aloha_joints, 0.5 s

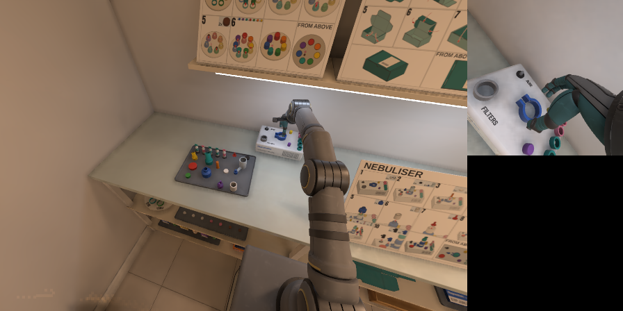R joints -11 58 2 41 -4 44 3, 701 143 118, -1 0 -100, 98 18 -1, 59, tips 12 3 105, 20 75 105, 6 75 105. Torso joints 512. Base. Head 17 49. Camera 15 182 662, 63 19 -75, 29 -96 0
[-0.190, 1.018, 0.036, 0.711, -0.066, 0.775, 0.054, 0.73, 0.012, 0.003, 0.105, 0.020, 0.075, 0.105, 0.006, 0.075, 0.105, 0.512, 0.000, 0.000, 0.000, 0.299, 0.849]

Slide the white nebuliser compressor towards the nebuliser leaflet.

[-0.185, 1.017, 0.037, 0.744, -0.064, 0.737, 0.052, 0.73, 0.012, 0.003, 0.105, 0.020, 0.075, 0.105, 0.006, 0.075, 0.105, 0.512, 0.000, 0.000, 0.000, 0.299, 0.849]
